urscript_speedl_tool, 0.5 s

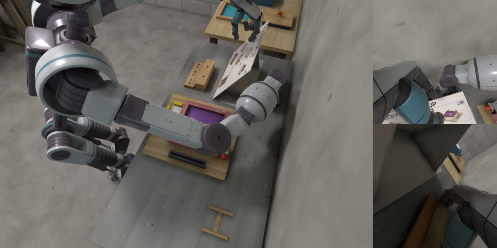R 473 984 883, 32 95 -4, 16 -1 99, 119, tips 22 -31 142, 29 139 146, 6 140 148. L 243 624 880, -2 100 -8, -98 0 18, 21, tips 21 -29 153, 22 -87 155, 8 -54 93. Base. Camera 997, 0 82 57, 100 0 0

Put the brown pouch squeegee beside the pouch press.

speedl(in_tool([0.000, 0.000, 0.000, 0.00, 0.00, 0.00]), a=5) # right
rq_move(0) # right
set_thumb([0.000, 0.024, 0.009]) # right
set_index([0.000, -0.020, 0.009]) # right
set_middle([0.000, -0.017, 0.007]) # right
speedl(in_tool([0.000, 0.000, 0.000, 0.00, 0.00, 0.00]), a=5) # left
rq_move(210) # left
set_thumb([0.000, 0.000, 0.000]) # left
set_index([0.000, 0.000, 0.000]) # left
set_middle([0.000, 0.000, 0.000]) # left
set_base([0.000, 0.000, 0.000])
